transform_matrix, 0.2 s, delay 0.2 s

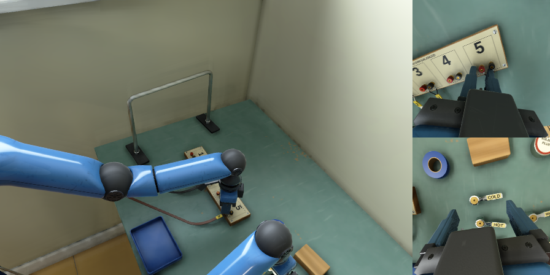R 597 -288 94, 29 -4 -96, -10 -100 1, 94. L 642 -48 37, 0 0 -100, -69 -73 0, 20. Camera 210 -399 888, 49 52 -70, 76 -64 5
right matrix: 0.951 -0.098 0.293 0.597 -0.091 -0.995 -0.039 -0.288 0.295 0.010 -0.955 0.094; gripper: 0.094
left matrix: 0.727 -0.687 0.003 0.642 -0.687 -0.727 0.000 -0.048 0.002 -0.002 -1.000 0.037; gripper: 0.020

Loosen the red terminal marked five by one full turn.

left matrix: -0.087 -0.996 0.001 0.652 -0.996 0.087 -0.003 -0.044 0.003 -0.002 -1.000 0.036
